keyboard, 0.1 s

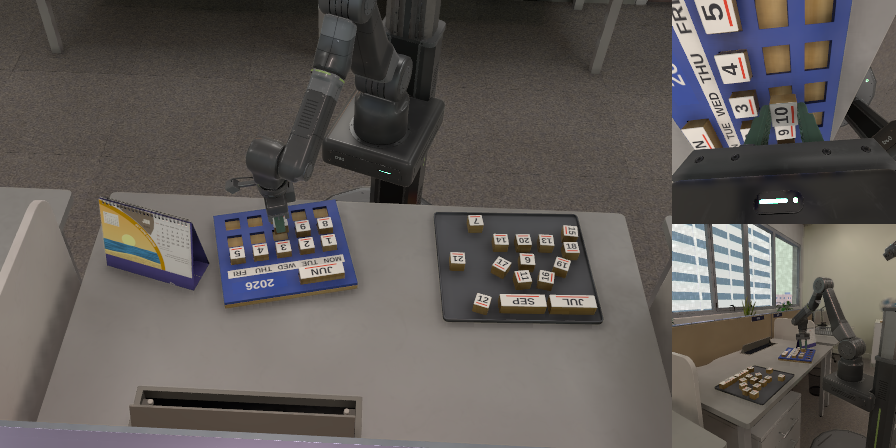R -118 1374 1227, 6 99 9, -20 -8 98, 32. Base. Camera 1448, 1 75 66, 100 -1 0

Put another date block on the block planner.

> f7 s1 x32
